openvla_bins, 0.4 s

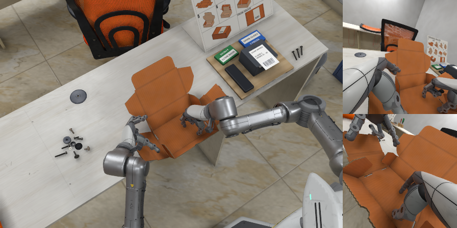R 81 60 1419, -5 61 79, -81 -49 33, 31, tips 13 18 134, 16 83 135, 7 47 80, -11 43 71. L -80 63 1315, 68 -2 73, 48 77 -42, 104, tips 6 31 123, 26 -111 135, 7 -112 135, -11 -43 71. Base. Camera 1302, -1 -47 -88

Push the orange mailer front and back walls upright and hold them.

128 128 128 128 128 128 97 128 128 128 128 128 128 128 128 128 128 128 128 128 136 142 130 126 128 255 128 128 128 128 128 128 128 128 128 128 128 128 128 128 128
